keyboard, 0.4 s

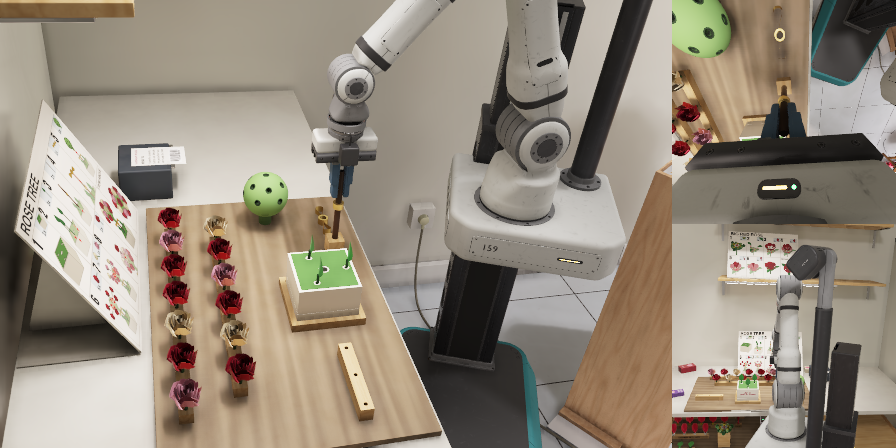R 64 712 1138, 0 100 0, 97 0 24, 11. Base. Camera 870, 5 57 82, 100 -8 0

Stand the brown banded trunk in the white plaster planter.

> a1 r35 x11
